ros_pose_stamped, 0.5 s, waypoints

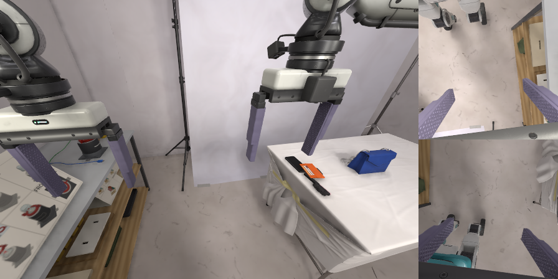R 386 -211 1210, 0 0 -100, 0 -100 0, 128. L 397 190 1162, 0 0 -100, 0 100 0, 128. Base. Camera 159 -14 1392, 85 -13 -51, -16 -99 0
right_pose: {position: {x: 0.3865, y: -0.2112, z: 1.2097}, orientation: {x: -1.000, y: 0.000, z: 0.000, w: 0.000}}
right_gripper: {position: 0.1280}
left_pose: {position: {x: 0.3974, y: 0.1904, z: 1.1623}, orientation: {x: -0.001, y: 1.000, z: 0.000, w: 0.000}}
left_gripper: {position: 0.1280}
base: {forward: 0.0000, left: 0.0000, turn_left: 0.000}

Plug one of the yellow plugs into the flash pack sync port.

right_pose: {position: {x: 0.3867, y: -0.2112, z: 1.2095}, orientation: {x: -1.000, y: 0.000, z: 0.000, w: 0.000}}
left_pose: {position: {x: 0.3976, y: 0.1904, z: 1.1621}, orientation: {x: -0.001, y: 1.000, z: 0.000, w: 0.000}}
base: {forward: 0.1517, left: 0.0001, turn_left: 0.004}
